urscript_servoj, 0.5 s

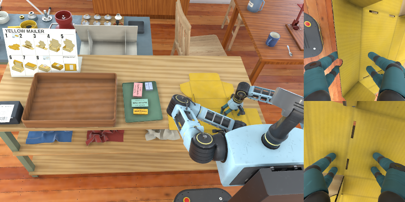R joints 69 30 -89 89 -108 80 139, 475 -100 17, 0 0 -100, -19 98 0, 80, tips 19 -48 131, 19 48 131, -19 48 131, -19 -49 132. L joints 73 15 -108 124 -140 92 114, 329 -3 44, 44 0 -90, 90 -1 44, 62, tips 19 37 131, 19 -40 131, -19 -41 131, -19 37 131. Torso joints 699. Base. Camera -372 525 1275, 60 -10 -79, -7 -99 7
servoj([1.2005, 0.5161, -1.5526, 1.5476, -1.8931, 1.4020, 2.4327]) # right
rq_move(72) # right
set_thumb([0.019, -0.048, 0.131]) # right
set_index([0.019, 0.048, 0.131]) # right
set_middle([-0.019, 0.048, 0.131]) # right
set_ring([-0.019, -0.049, 0.132]) # right
servoj([1.2823, 0.2658, -1.8905, 2.1618, -2.4439, 1.5983, 1.9972]) # left
rq_move(115) # left
set_thumb([0.019, 0.037, 0.131]) # left
set_index([0.019, -0.040, 0.131]) # left
set_middle([-0.019, -0.041, 0.131]) # left
set_ring([-0.019, 0.037, 0.131]) # left
set_torso([0.699])
set_base([0.000, 0.000, 0.0000])

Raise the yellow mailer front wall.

servoj([1.1855, 0.5135, -1.5603, 1.5294, -1.8998, 1.3815, 2.4207]) # right
rq_move(79) # right
set_thumb([0.018, -0.048, 0.131]) # right
set_index([0.019, 0.045, 0.131]) # right
set_middle([-0.019, 0.049, 0.131]) # right
set_ring([-0.019, -0.048, 0.132]) # right
servoj([1.3371, 0.3342, -1.6678, 1.9288, -2.0174, 1.4968, 1.6264]) # left
rq_move(83) # left
set_thumb([0.019, 0.045, 0.131]) # left
set_index([0.019, -0.047, 0.131]) # left
set_middle([-0.019, -0.047, 0.131]) # left
set_ring([-0.019, 0.046, 0.131]) # left
set_base([0.000, 0.000, -0.0001])
